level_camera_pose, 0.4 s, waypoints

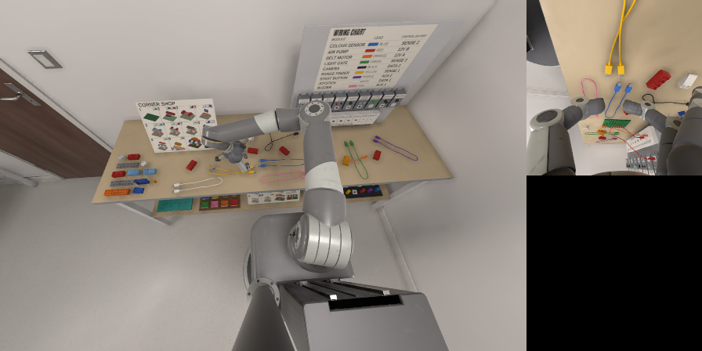R -87 801 515, 41 90 16, -22 -7 97, 27, tips 0 -27 158, 30 125 157, 0 24 160, -30 122 159. Base. Head -4 62. Camera 922, 0 88 47, 100 0 0
R478700379541590516478493597027t500500500i500500500m500500500r500500500 B500500500 E500500

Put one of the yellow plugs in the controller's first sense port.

R475726377541590516477493597027r500503497 E501500
